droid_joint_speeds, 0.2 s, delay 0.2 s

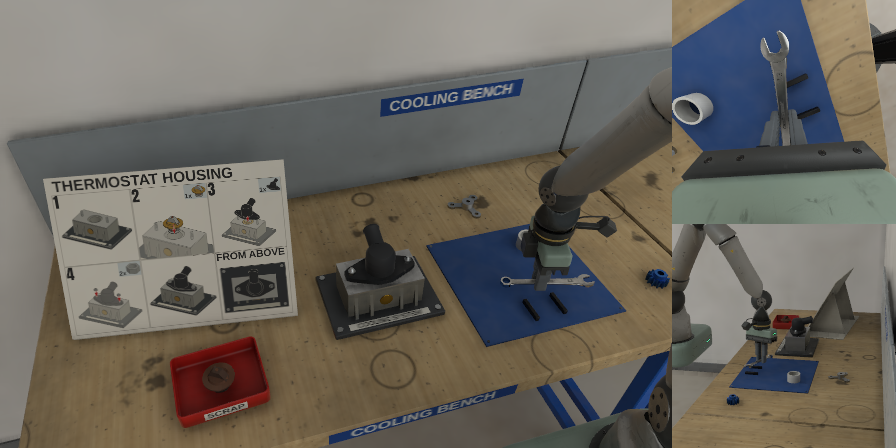R joints 27 27 20 128 -26 30 -56, 426 -76 903, -1 -7 -100, -95 33 -1, 12. Torso joints 552. Camera -142 477 1657, 73 -19 -66, -26 -96 -1

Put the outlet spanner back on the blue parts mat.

[-0.08, 0.10, -0.09, 0.00, -0.09, -0.11, 0.10, 1.00, 0.000]
